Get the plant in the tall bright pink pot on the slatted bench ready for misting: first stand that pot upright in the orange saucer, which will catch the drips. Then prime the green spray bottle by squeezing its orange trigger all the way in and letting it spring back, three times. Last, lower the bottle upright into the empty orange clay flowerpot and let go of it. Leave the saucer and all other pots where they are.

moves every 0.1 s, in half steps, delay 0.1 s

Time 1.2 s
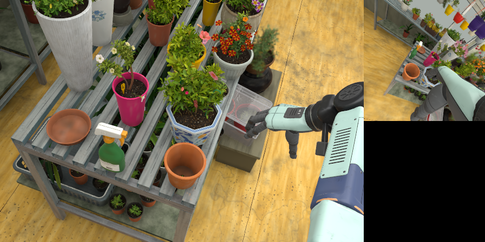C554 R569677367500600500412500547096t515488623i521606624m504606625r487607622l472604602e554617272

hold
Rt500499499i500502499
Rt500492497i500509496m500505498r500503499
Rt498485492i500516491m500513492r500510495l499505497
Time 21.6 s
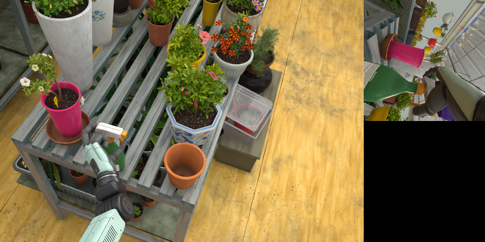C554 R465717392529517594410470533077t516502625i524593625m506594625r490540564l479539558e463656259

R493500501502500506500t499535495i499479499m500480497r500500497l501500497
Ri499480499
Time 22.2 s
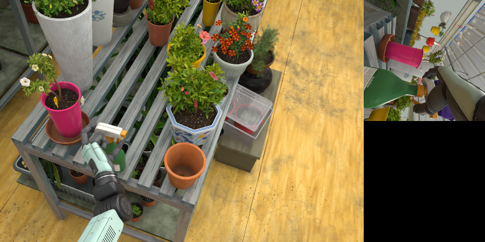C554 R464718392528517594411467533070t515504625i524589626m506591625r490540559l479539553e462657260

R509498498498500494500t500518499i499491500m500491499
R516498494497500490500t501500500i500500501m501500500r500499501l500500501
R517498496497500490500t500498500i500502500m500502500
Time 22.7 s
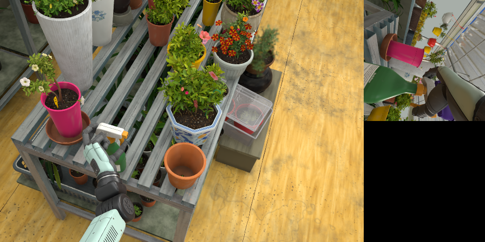C554 R466717391529517594410471533083t515496624i524594626m507594625r490540559l478539554e463656259

Rt500491499i500512499m500514500r500500502l501499502
Rt500490498i500511498l501499502
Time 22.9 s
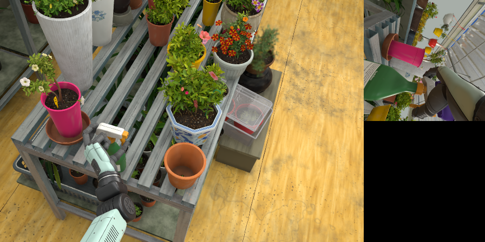C554 R466717391529517594410472533086t515496624i524597626m506597625r490539560l478539554e464655259

Rt500504500i500498500m500497500r500501505l500500504
Ri500492501m500494500
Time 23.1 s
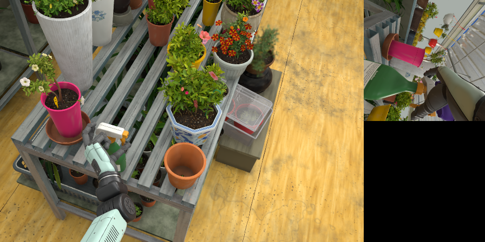C554 R466717391529517594410472533096t515489623i524605624m507607625r490539561l479538556e464655259

R498500501t500509501
R497500500501500502500t500506500i500495500m500496500
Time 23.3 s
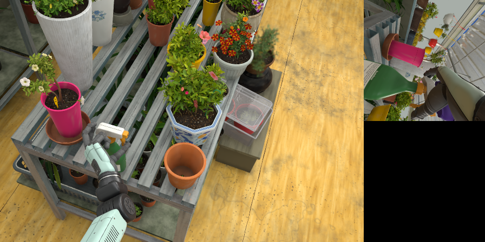C554 R466717391529517594410472533089t515495624i524599625m507601625r490540565l479539559e464655259

Rt499500500i500495500m500495500e496506498
R497500500i500495500
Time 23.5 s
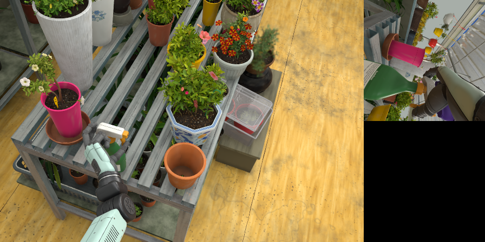C554 R466717391529517594410472533087t515497624i524597625m507601625r490540566l479539559e464655259

Ri500501500m500495500
R497500503500500503500t501501500i500502500m500495500
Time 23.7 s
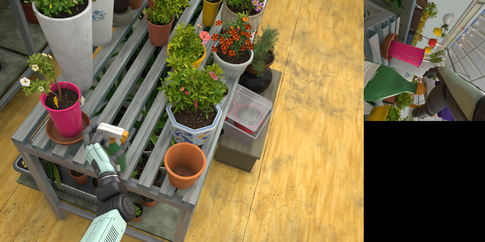C554 R466717391529517594410471533086t514495624i524595625m506597625r490540566l479539559e463656259

R494500502m500495500
R491500502501500504500t501508502i500496501m500498500
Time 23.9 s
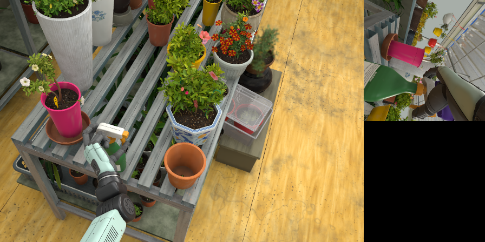C554 R466717391529517594410471533086t514495624i524596625m506595625r490540566l479539559e463656259

R491500502502500506500t501523502i499488501m500492499r500500498l500500498
R491500502502500506500t502538500i499482501m499486499r500500497l501500497
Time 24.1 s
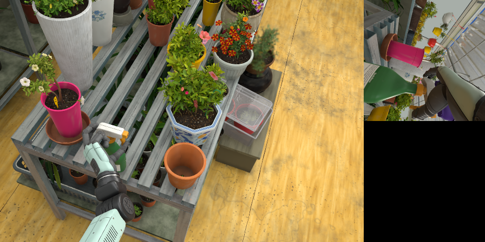C554 R465717392529517594410470533086t514494624i524596625m507594626r490540566l479539559e463656259

R491500502502500506500t503540498i499481500m499481498
Ri499481500m499481498r500500497l501501497
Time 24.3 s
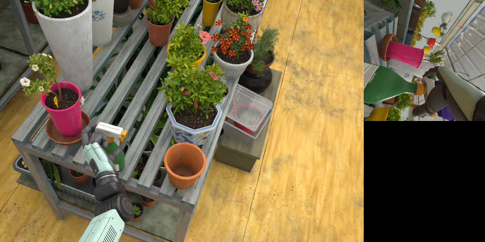C554 R464718392529517594411469533078t515500625i524593626m507594625r490540564l479539558e463657260

Rt499532496i499480499m500480497r500500497
Rl500500498
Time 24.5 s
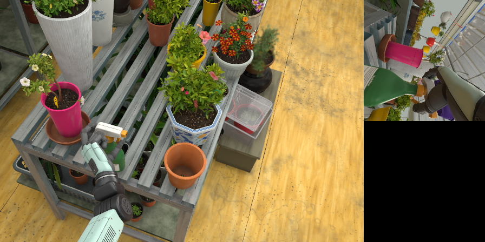C554 R464718392528517594411467533071t517505626i524590626m506592625r490540563l479539556e463657260

Rt499532496r500500497l500500498
hold
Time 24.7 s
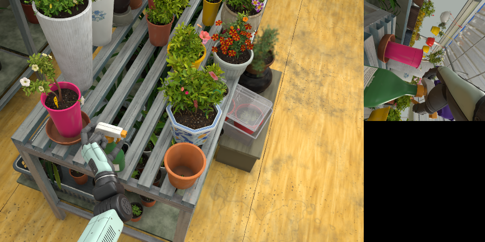C554 R464718392528517594411467533071t516504625i524589626m507590625r490540561l479540555e463657260

Rt498534496i499483500m499483498r500501497l500501498
R504500499497500497500t499518500i499492500m500491499r500500499l500500499
R513500497496500493500t501500500i500501500m500500501r500500501l500500501e503494495
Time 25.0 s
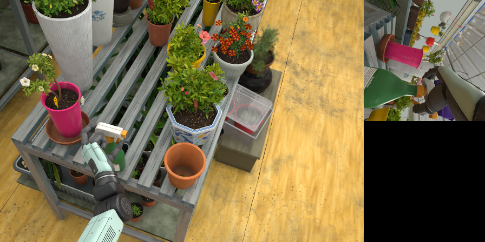C554 R464718392528517594411467533071t516504625i524589626m506590625r491541558l479540553e463657260

R516500497497500490500t501498500i500502500m500502500
Rt500498501i500503500m500503500
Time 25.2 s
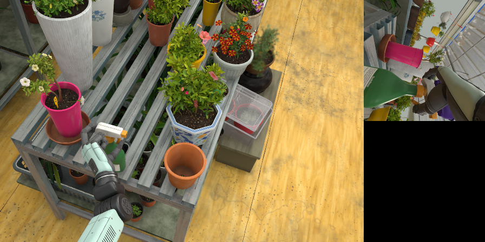C554 R464717392529517594411468533075t516501625i524590626m507591625r491540558l479540553e463657260

R504502499498500494500t501496500i500509500m500510499r500500502l500500502
Rt501493499i500510499m500514499r500499503
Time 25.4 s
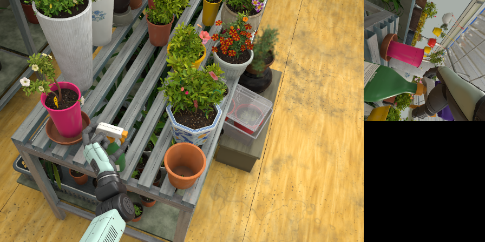C554 R465717392529517594410471533084t515496624i524594625m507595625r491540560l479540554e463656259

Rt501491497i500509498m500514499
Rt500495499i500505499m500505500l500500502
